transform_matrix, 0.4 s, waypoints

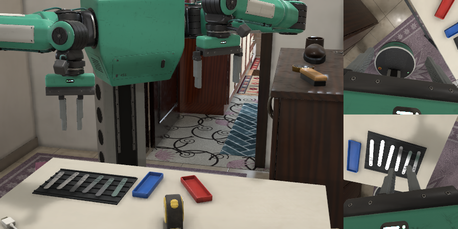R 566 -378 164, 12 -8 -99, -30 -95 4, 24. L 577 23 228, 0 0 -100, 0 -100 0, 110. Camera 1596 -636 514, -85 43 -30, 46 89 -1
right matrix: 0.947 -0.299 0.121 0.566 -0.292 -0.954 -0.075 -0.378 0.138 0.036 -0.990 0.164; gripper: 0.024
left matrix: 1.000 0.002 -0.002 0.577 0.002 -1.000 0.002 0.023 -0.002 -0.002 -1.000 0.228; gripper: 0.110

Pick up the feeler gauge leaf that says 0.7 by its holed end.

right matrix: 0.705 -0.664 0.249 0.591 -0.622 -0.748 -0.232 -0.300 0.340 0.009 -0.940 0.052
left matrix: 1.000 0.002 -0.001 0.577 0.002 -1.000 0.001 0.022 -0.001 -0.001 -1.000 0.228
